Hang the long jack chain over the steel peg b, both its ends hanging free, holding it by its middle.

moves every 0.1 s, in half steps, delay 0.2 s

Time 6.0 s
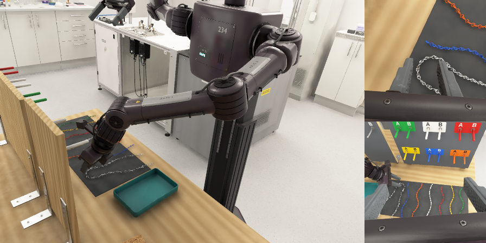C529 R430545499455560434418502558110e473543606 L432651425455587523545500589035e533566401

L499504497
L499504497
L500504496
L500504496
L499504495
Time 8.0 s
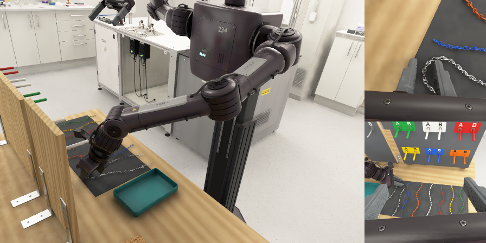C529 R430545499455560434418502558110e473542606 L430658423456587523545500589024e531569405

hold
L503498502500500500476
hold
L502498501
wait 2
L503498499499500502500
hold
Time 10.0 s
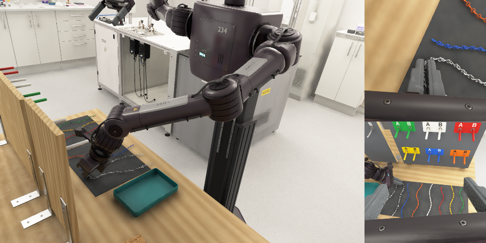C529 R430545499455560434418502558110e473543606 L431656423455587522546501589004e532568403

L524428491490512506500
L529414490487514506500
L529404487484516507500
L528400484484518507500
L524396479487516506500
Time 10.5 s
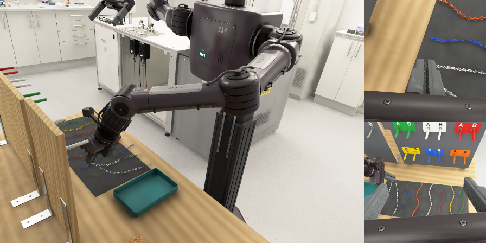C529 R430545499455560434418502557110e473543606 L437635420452586517556515582004e541556393

L519396476487514506500
L513398470488512505500
L509400468491510504500
L506404466493508503500
L503412467493508503500
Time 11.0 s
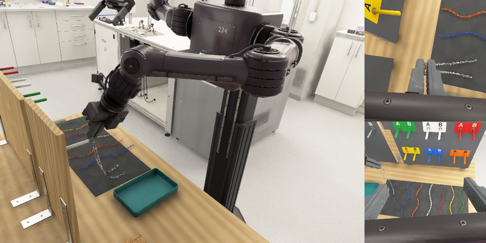C529 R430545499455560434418502558110e473543606 L441607413450585513564527572004e548541387

L501424470493508503500
L501436475493506503500
L503448479496504502500
L503458483497502501500
L504470489497502501500
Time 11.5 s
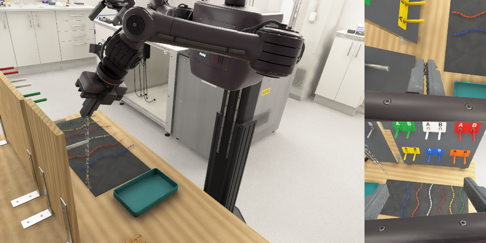C529 R430545499455560434418502558110e473543606 L441587406448585511568533566004e551531387

L503480495
L502490497
L503496499
hold
L504498500499500502500
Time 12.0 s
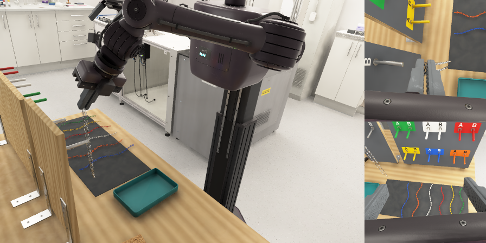C529 R430545499455560434418502558110e474543606 L441583404448585511568533565004e551529388

hold
hold
hold
hold
hold
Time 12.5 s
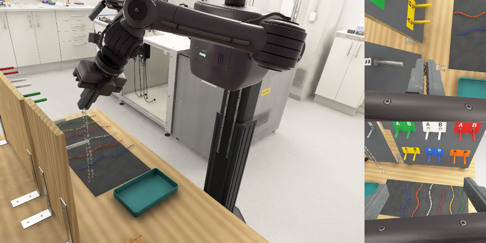C529 R430545499455560434418502558110e474543606 L441582404448585511568534565004e551529388

hold
hold
hold
hold
hold
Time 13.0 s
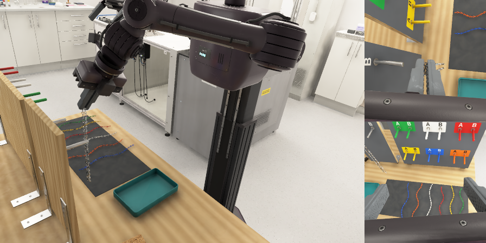C529 R430545499455560434418502558110e474543606 L441583404448585511568534565004e551529388

hold
hold
hold
hold
hold
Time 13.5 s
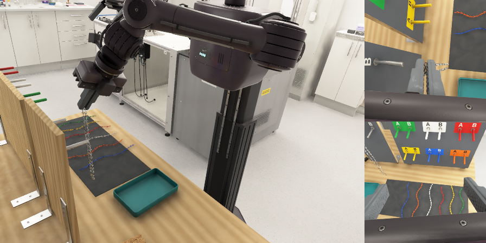C529 R430545499455560434418502558110e474543606 L441583404448585511568534565004e551529388

hold
hold
hold
hold
hold
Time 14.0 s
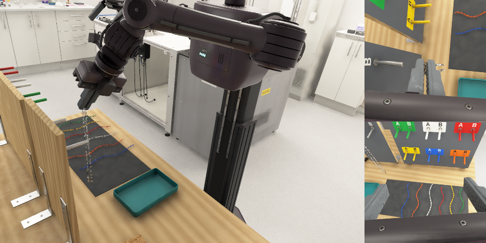C529 R430545499455560434418502558110e474543606 L441583404448585511568534565004e551529388

hold
hold
hold
hold
hold
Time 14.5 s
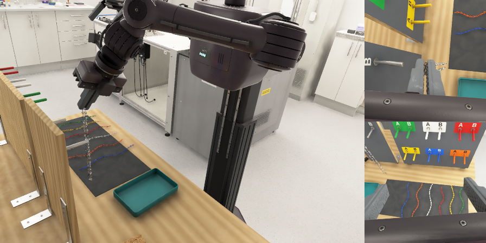C529 R430545499455560434418502558110e474543606 L441583404448585511568534565004e551529388

hold
hold
hold
hold
hold
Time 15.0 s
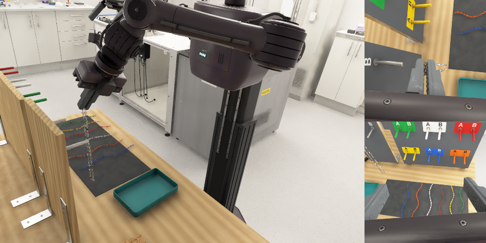C529 R430545499455560434418502558110e474543606 L441583404448585511568534565004e551529388

hold
hold
hold
hold
hold
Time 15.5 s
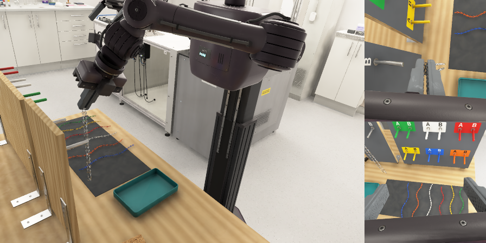C529 R430545499455560434418502558110e474543606 L441583404448585511568534565004e551529388

hold
hold
L500498496
L495498492
L490498489
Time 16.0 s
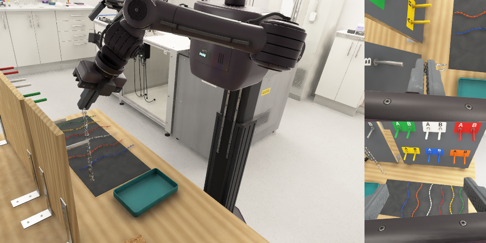C529 R430545499455560434418502558110e474543606 L440582403448585511568534565004e551529388

L485498486
L481498484
L479498481
L480498479
L481498477
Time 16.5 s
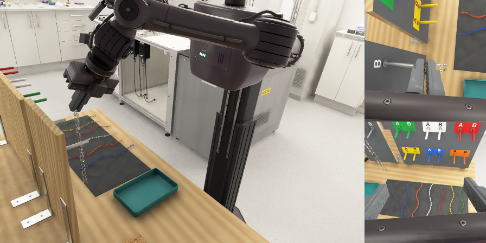C529 R430545499455560434418502558110e474543606 L436582400448585511568534565004e548528390

L480498479
L480500479
L482502480
L487502483
L493504489
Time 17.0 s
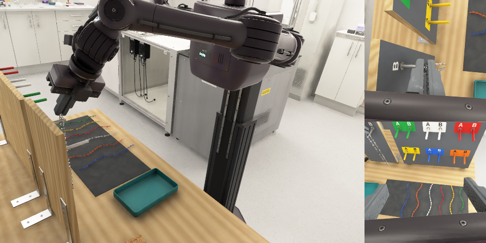C529 R430545499455560434418502558110e474543606 L429583393448585511568534565004e540528395

L496502491
L500500496
hold
hold
hold
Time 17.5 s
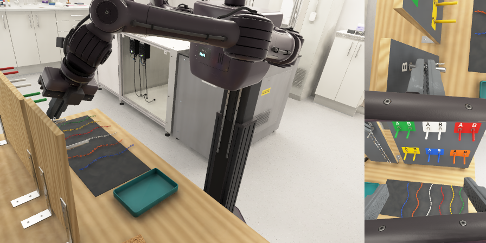C529 R430545499455560434418502558110e474543606 L427584391448585511568534565004e538528396

hold
hold
hold
L504498500500502500513
hold
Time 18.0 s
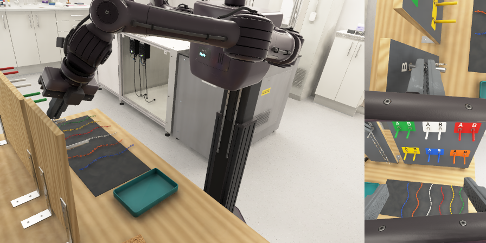C529 R430545499455560434418502558110e474543606 L427584391448585511568534565004e538528396

hold
hold
hold
hold
hold
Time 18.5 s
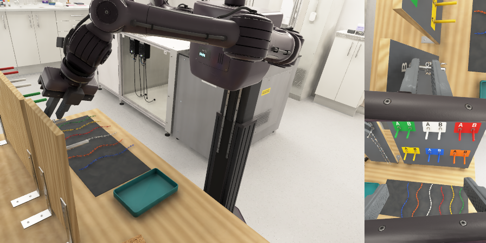C529 R430545499455560434418502558110e474543606 L427584391448585511569534564017e537528396

L505494503
L509486505
L515474509500500500503
L522464518500500500526
L535464530
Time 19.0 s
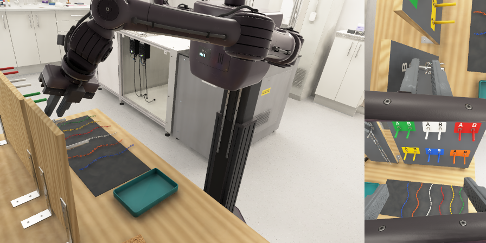C529 R430545499455560434418502558110e474543606 L428581392448585511569534564017e539527396

L552470542502500501540
L560474552502500501540
L562476556500500500540
L561480555500500500536
L557482553500500500536
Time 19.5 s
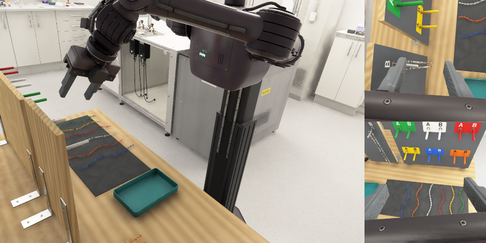C529 R430545499455560434418502557110e474543606 L441573404447584511568534564069e551524389

L551484544
L541486536501500498513
L531492526
L522494518
L513496510
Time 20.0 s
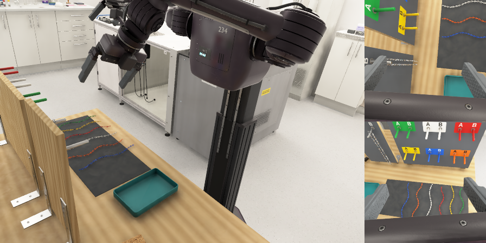C529 R430545499455560434418502557110e473543606 L453569416448584511568534565110e559524386

hold
hold
hold
hold
hold
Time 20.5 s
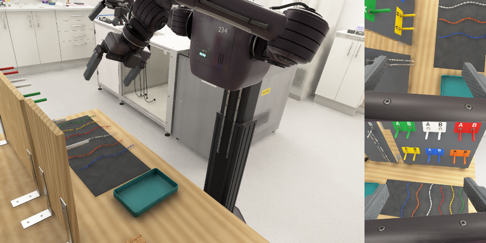C529 R430545499455560434418502558110e473543606 L454569417448585511568534565110e559523386

hold
hold
hold
hold
hold
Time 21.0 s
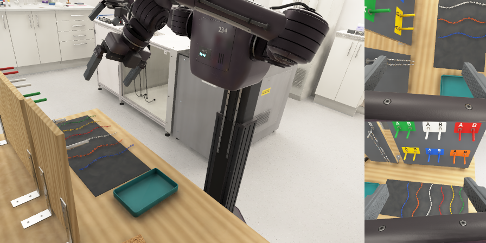C529 R430545499455560434418502558110e473543606 L454569417448585511568534565110e559523386

done
